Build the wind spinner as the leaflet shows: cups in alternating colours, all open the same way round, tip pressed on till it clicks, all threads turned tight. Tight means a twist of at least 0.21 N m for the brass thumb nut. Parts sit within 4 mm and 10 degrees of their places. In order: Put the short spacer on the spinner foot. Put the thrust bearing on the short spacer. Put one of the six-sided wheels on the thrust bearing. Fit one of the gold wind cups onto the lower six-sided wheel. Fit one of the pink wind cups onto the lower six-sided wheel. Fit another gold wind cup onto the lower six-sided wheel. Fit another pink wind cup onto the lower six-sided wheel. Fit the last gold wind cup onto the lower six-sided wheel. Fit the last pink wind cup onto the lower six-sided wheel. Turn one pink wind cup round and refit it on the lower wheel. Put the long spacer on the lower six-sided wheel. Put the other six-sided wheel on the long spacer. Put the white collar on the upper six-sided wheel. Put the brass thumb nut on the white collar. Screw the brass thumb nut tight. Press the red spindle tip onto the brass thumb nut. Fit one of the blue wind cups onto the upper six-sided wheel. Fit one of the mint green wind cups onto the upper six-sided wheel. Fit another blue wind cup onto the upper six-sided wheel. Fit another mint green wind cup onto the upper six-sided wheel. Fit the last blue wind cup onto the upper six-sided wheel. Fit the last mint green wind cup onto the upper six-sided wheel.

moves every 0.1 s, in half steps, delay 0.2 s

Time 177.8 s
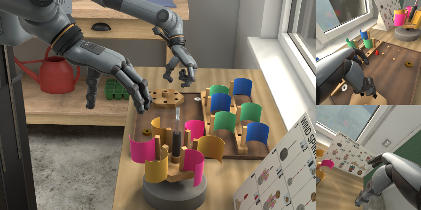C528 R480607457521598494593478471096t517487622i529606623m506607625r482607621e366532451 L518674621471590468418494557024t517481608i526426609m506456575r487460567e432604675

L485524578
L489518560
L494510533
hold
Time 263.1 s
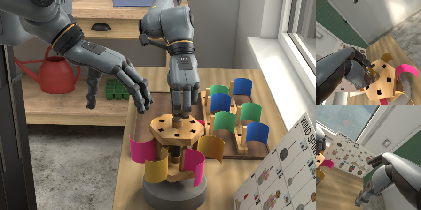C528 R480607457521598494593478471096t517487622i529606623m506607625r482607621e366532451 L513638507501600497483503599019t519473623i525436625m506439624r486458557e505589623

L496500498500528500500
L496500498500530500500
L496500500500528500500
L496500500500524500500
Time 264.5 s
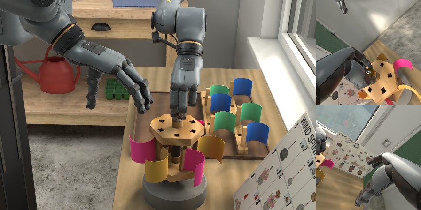C528 R480607457521598494593478471096t517487622i529606623m506607625r482607621e366532451 L513638507500600497511503599022t521475624i525434626m506440624r486458557e507584621

Lt499505499i501494499m500492500r500501502
Lt498510500i501490499m500484500r500501505
Lt497509500m500484500r500501505
Lt498503500m500492500r500501506
R502500502 L504500502r500501505
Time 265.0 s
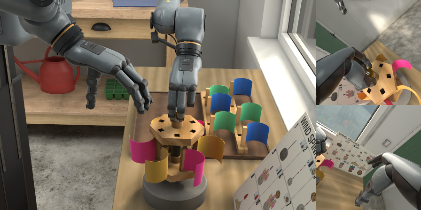C528 R480607457521598494593478471096t517487622i529606623m506607625r482607621e366532451 L512638507500600497512503599035t519481623i526428625m506430624r487459559e507584621

hold
Lm500501500r500500502
hold
R498500498 L498498500r500500501
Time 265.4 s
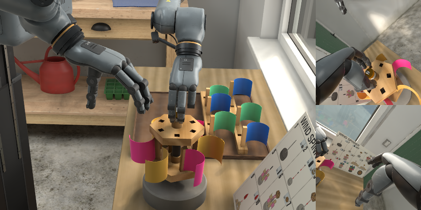C528 R480607457521598494593478471096t517487622i529606623m506607625r482607621e366532451 L513638507500600497512503599045t517484623i526423625m506422624r487460565e507584621

L498492500
R500500500 L498482502t499497500i500503500m500502500
L498466502i500502500m500501500
L498456504t500487498i500506499m500506499r500500498
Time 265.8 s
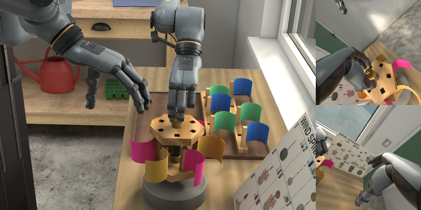C528 R480607457521598494593478471096t517487622i529606623m506607625r482607621e366532451 L512638507500600497512503599045t517484623i526423625m506423624r487460567e507584621

L499452522500500498500t500500501i500501500m500501500r500501500
L497456545499500494500t501491499i500505499m500505499r500500499
L498488569501498492500t500503501i500499501m500500501r500500501
L498526585501498494500e477488579
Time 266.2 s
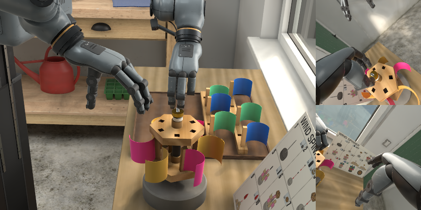C528 R480607457521598494593478471096t517487622i529606623m506607625r482607621e366532451 L512629509501600496512503599033t517476623i526428624m506427624r487460566e508580624

L497548587499498494500
L498556583499498494500
L504560578499498494500t500501500
L507560578499500494500
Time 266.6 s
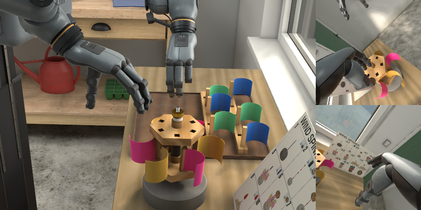C528 R480607457521598494593478471096t517487622i529606623m506607625r482607621e366532451 L512632526507600496510503599035t517478624i526427625m506427625r487460567e503578641

L513560577501500494500
L519560576501498492500
L525560573499498492500
L529560571499498494500
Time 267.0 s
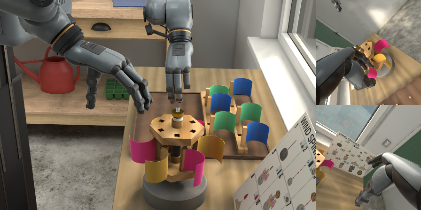C528 R480607457521598494593478471096t517487622i529606623m506607625r482607621e366532451 L514645544512599496510503599036t517479624i526426625m506427625r487460567e494578655

L535558568501498494500
L540558568501498492500
L544560565499498492500
L544562563499498494500
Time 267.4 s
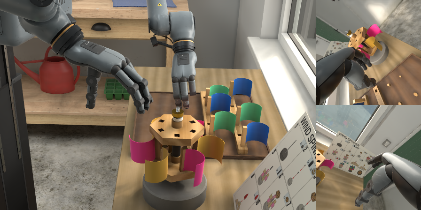C528 R480607457521598494593478471096t517487622i529606623m506607625r482607621e366532451 L521658560517598496508503600036t517479624i526426625m506427625r487460567e488576662

L542566559501498494500
L537568554501498492500
L525562539
L515550522500498496500
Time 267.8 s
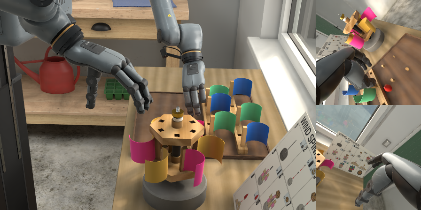C528 R480607457521598494593478471096t517487622i529606623m506607625r482607621e366532451 L530672573523597496507503600036t517479624i526426625m506427625r487460567e486577664

L507530509
hold
hold
hold
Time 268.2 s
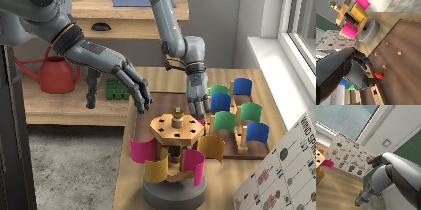C528 R480607457521598494593478471096t517487622i529606623m506607625r482607621e366532451 L534683579526597496506503600036t517479624i526426625m506427625r487460567e486581662

hold
hold
L502498500
hold
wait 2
